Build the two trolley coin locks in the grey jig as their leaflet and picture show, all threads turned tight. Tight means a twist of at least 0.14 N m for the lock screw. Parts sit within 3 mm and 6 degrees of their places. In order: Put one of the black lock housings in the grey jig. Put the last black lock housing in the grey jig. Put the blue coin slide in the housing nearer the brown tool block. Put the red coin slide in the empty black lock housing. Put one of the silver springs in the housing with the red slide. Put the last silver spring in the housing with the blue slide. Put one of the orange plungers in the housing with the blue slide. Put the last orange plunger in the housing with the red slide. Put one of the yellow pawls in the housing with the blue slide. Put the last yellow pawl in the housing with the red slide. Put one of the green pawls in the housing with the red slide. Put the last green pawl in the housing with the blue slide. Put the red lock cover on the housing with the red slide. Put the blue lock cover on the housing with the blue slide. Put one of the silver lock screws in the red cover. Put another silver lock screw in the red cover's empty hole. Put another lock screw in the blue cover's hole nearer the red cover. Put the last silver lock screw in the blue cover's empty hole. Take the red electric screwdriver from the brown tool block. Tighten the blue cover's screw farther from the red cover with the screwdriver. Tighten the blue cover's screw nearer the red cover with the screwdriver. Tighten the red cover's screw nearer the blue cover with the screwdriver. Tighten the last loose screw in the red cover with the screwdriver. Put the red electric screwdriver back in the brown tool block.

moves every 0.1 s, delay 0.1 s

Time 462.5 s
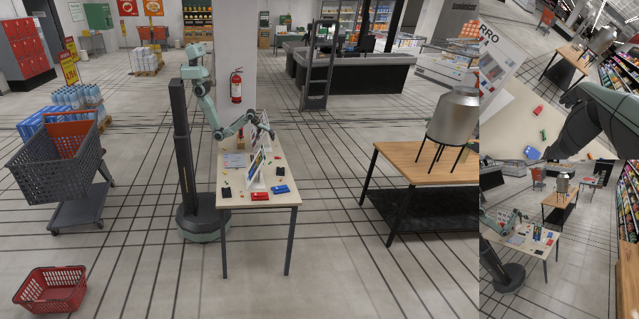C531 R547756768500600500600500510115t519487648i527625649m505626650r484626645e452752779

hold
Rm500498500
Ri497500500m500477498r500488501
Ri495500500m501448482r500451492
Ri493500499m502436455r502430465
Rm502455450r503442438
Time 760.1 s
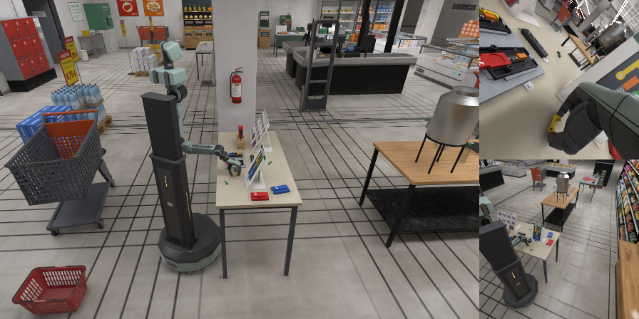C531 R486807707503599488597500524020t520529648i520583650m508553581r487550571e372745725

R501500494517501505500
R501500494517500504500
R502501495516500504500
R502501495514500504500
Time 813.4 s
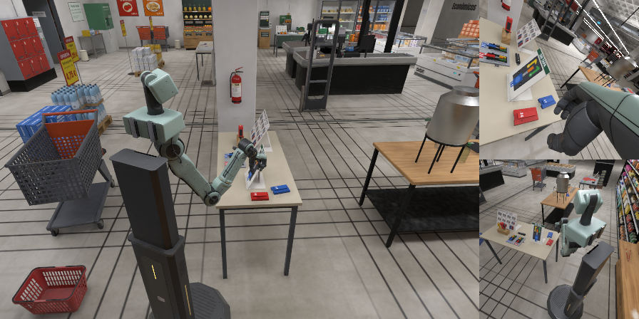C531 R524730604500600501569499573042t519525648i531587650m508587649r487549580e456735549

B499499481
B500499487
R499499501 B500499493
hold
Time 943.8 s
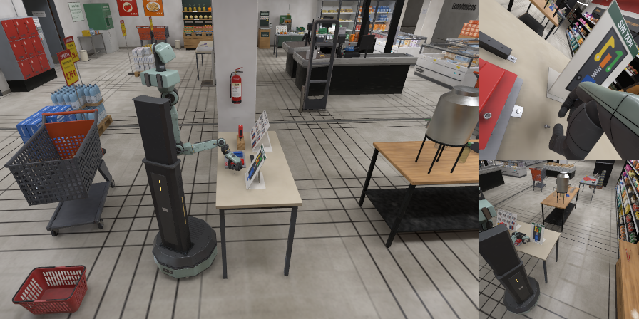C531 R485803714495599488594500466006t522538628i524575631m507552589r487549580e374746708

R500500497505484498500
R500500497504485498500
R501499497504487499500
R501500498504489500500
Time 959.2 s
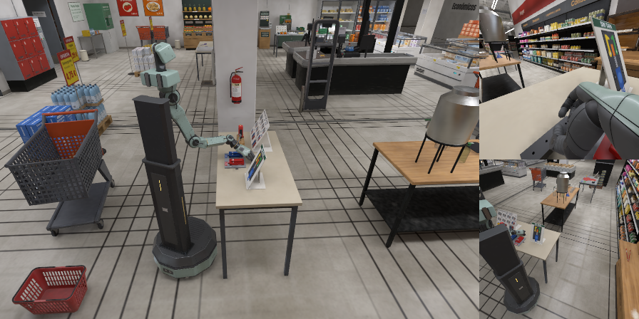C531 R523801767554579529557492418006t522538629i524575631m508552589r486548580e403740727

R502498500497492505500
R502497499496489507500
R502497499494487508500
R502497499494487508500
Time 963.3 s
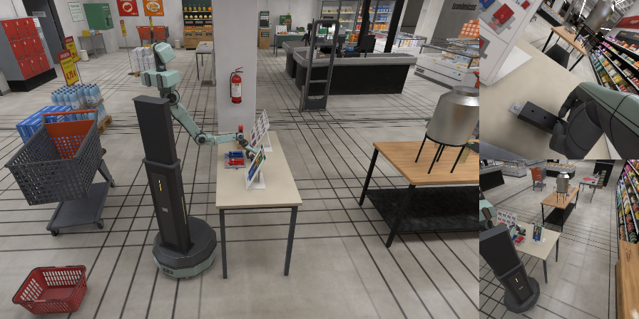C531 R524808767500600500600500492004t522539629i524573631m508552589r486548580e417734728

Rt500503500i500495500
Rt500503500i501495500
Rt500499500i501495500
Rt500500499i500499499
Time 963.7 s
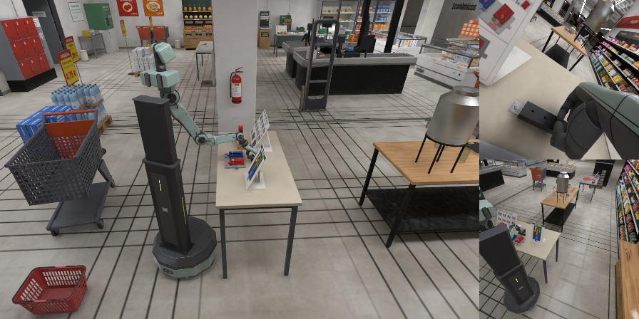C531 R524808767500600500600500492000t522543629i525567631m508552589r486548580e417734728

Rt500502498i500498498m500500497r500501497
Rm500500496r501500496
Rt500504499
Rm500500496r500500497
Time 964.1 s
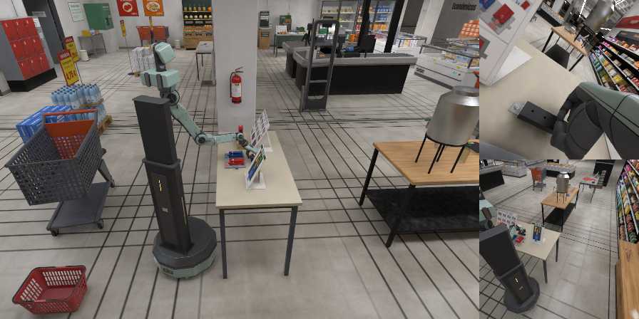C531 R524808767500600500600500492000t522543628i525565630m508553586r487549576e417734728

Ri500498499m500500496r500500497
R500500500m500500496r500501497
hold
hold
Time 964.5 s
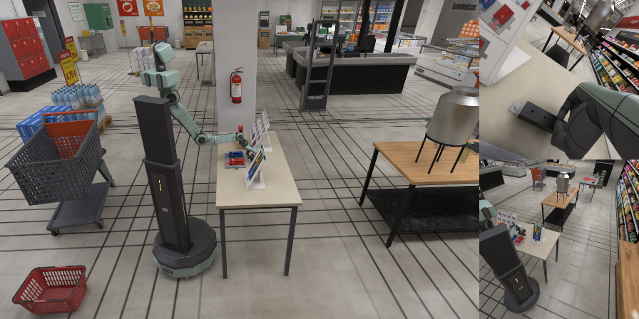C531 R524808767500600500600500492000t522544629i525566630m508553582r487549573e417734728

R500499500m500500499r500501499
R500498500
R500497500
R500496500
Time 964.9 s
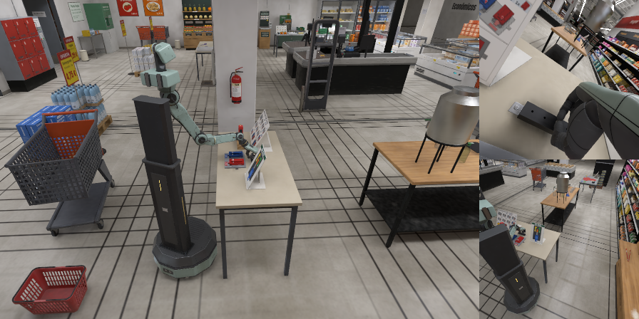C531 R524807767500600500600500492000t522544629i525566630m508553580r487550572e417734728

R500495500
R500494500
R500493500
R500493500
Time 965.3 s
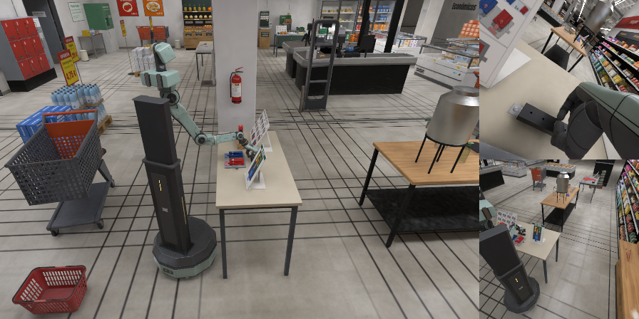C531 R524805767500600500600500492000t522544629i525566630m508553580r487550572e417735728

R499490501
R496487503500499500500
R488485506500498500500
R480485510500498500500
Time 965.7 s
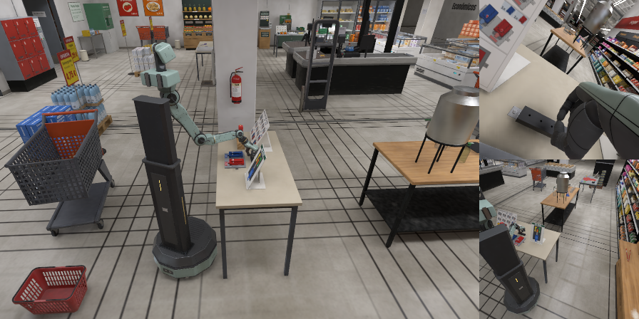C531 R522800768500600500600500493000t522544629i525566630m508553580r487550572e414736727

R471489516500498500500
R464494520500498500500
R459498522499497500500
R457500523500497501500
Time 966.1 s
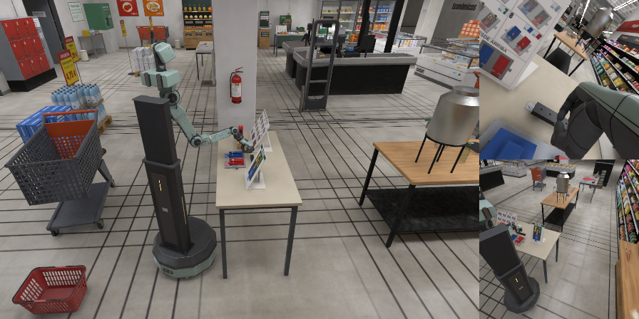C531 R509796775501600500600499496000t522544629i525566630m508553580r487550572e403740726

R458501523500497501500
R461501521500497501500
R465501519500497501500
R469501517
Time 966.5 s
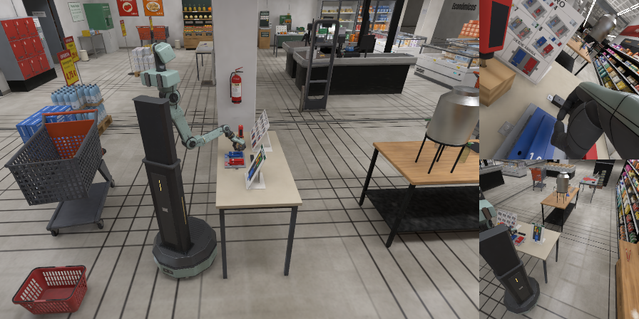C531 R493795783501600500600499500000t522544629i525566630m508553580r487550572e395742724

R473501515500498501500
R478501512
R486505507
R493510504
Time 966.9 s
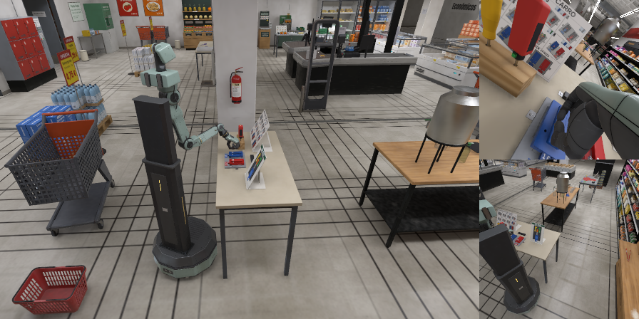C531 R480796790501600500600499503000t522544629i525566630m508553580r487550572e389743723

R497510502
R500508501
hold
hold
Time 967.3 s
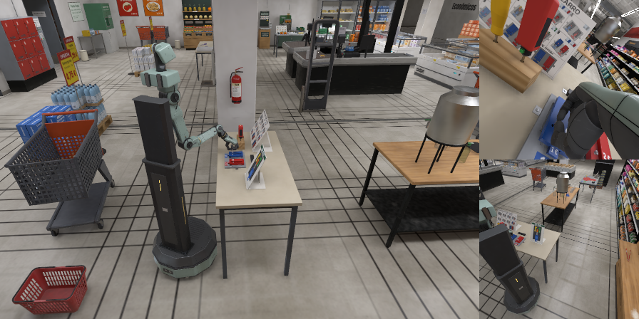C531 R479800791500600500600500503000t522544629i525566630m508553580r487550572e389743723

hold
hold
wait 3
R499502500
R499503501
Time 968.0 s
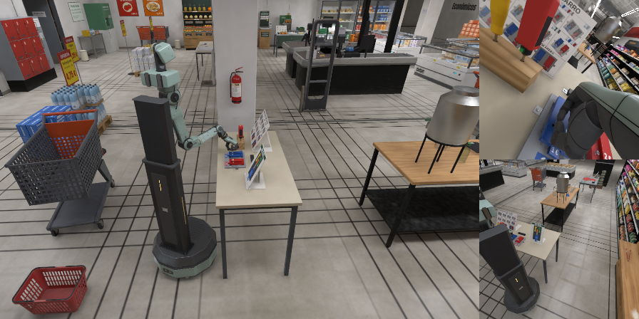C531 R479800791500600500600500503000t522544629i525566630m508553580r487550572e389743723

R499503501
R500502500
R500502500t501503498
R500502500
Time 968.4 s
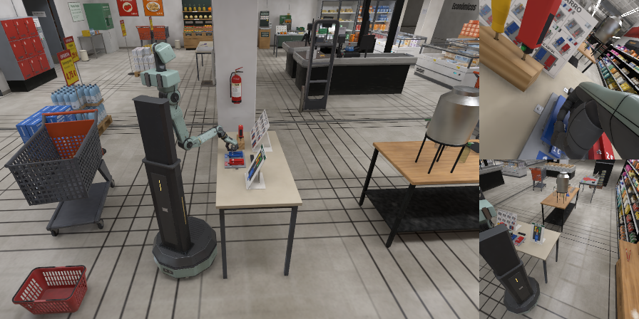C531 R478801791500600500600500503000t522544629i525566630m508553580r487550572e389743723

R500502500
R500502500
hold
hold
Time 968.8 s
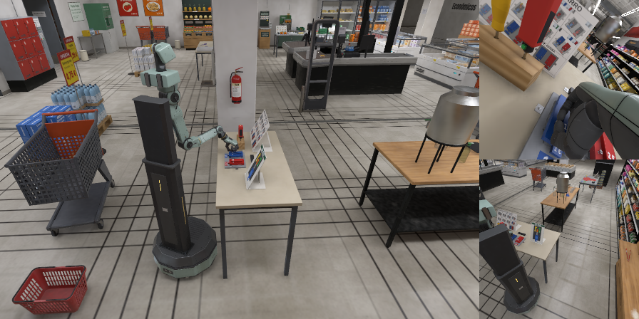C531 R478802791500600500600500503000t522544628i525566630m508553580r487550572e389743723

hold
R500501500
R500502500
R500503500
hold
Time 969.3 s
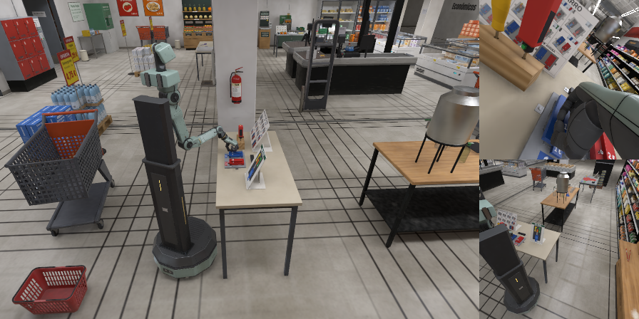C531 R479802791500600500600500503000t522544628i525566630m508553580r487550572e389743723

hold
R499502500500499500500t501502500i500498500
Rt500501500i500499500
Rt500499500i500501500
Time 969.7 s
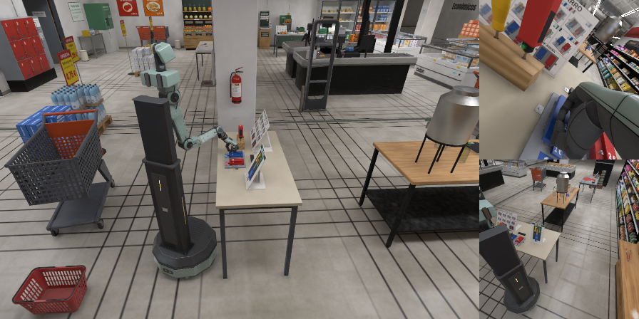C531 R479802791500600500600500503000t522544628i525566630m508553580r487550572e389743723

hold
Rt500498500i500502500
hold
Rt500496501i499503500
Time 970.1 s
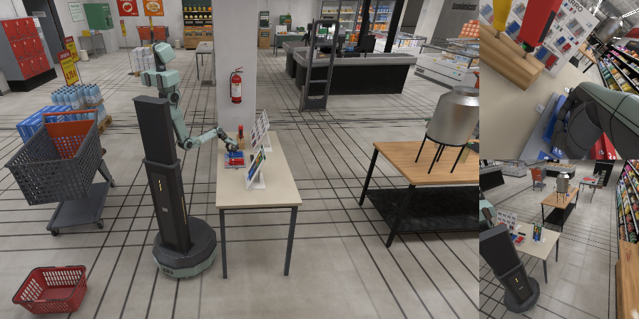C531 R478803791500600500600500504000t522544627i525567630m508553580r487550572e389743723

Rt500495501i499504500m500500501r500500501
Rt500497500
R500500500i500502500
Rm500500501
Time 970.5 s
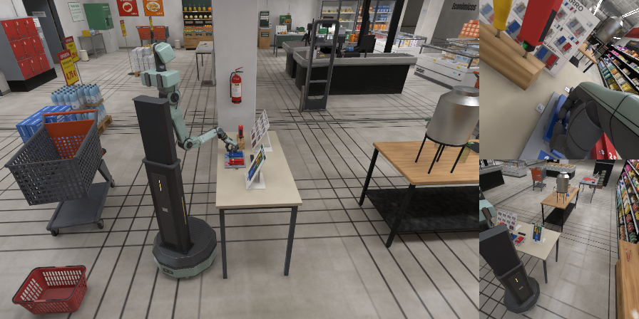C531 R478803791500600500600500504004t522539628i524572630m508553581r487550572e389744723

R500498500
R500495500
R500492500i500501500m500500503r500499502
R500490500t500501500m500500505r500499505
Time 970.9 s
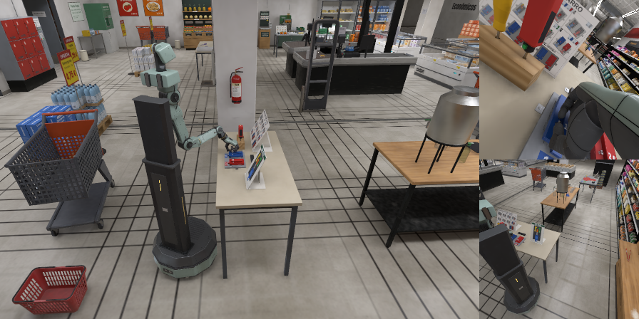C531 R478802791500600500600500504004t522539628i524572630m508553582r487550573e389744723

R500489500t500501501m500500506r500499505
R500489500r500499504
R500490500m499500503
R500490500r500500502
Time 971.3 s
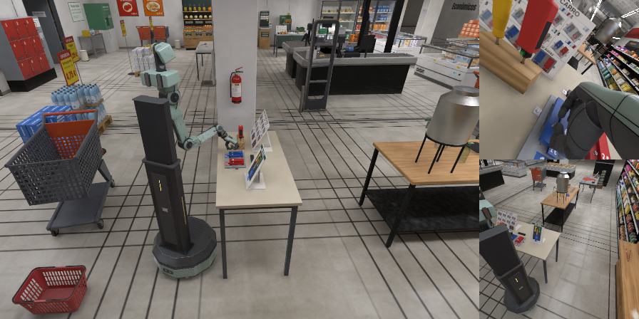C531 R478798791500600500600500504004t522540629i524573630m508552588r487549578e389744723

R500490500
R500491500
R500494500
R500496500
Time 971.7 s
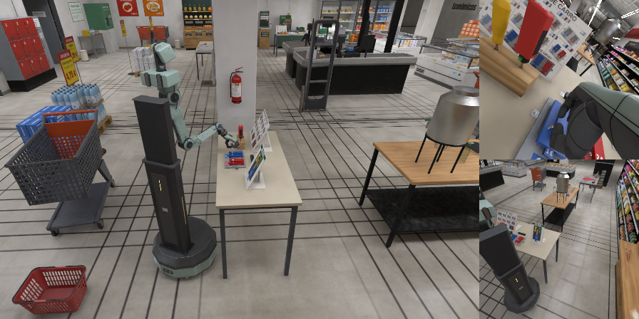C531 R478793791500600500600500504004t522540629i524573630m507552589r487549580e389743723

hold
R500499500
hold
hold
Ri500500501
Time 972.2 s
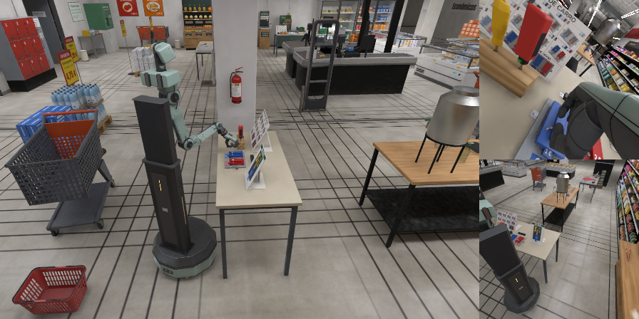C531 R478792791500600500600500504004t522540629i524573631m507552589r487549580e389743723

Rt500496505i499506507m500500505
Rt500482516i497521518m499502523
Rt501463520i500538518m499526549
Rt498458513i506539510m499564552
Rt499469503i505526501m501561533
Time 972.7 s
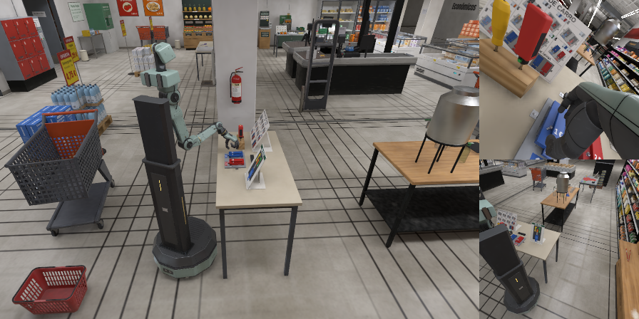C531 R478792791500600500600500504072t522504650i524612651m506579641r487549580e389743723

Rt497484498i506512498m502541509
Rt498492498i504505499m502520500
hold
hold
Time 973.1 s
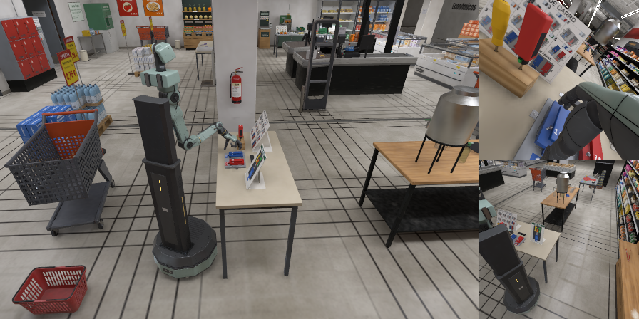C531 R478792791500600500600500504115t519488648i530623650m508623650r487549580e389743723

R500493500t500502501i500498500m500497500
R500485500t500506501i500493501m500493500
R501476501t500509501i500491500m500490500
R501469501t500511501i500490500m500490500
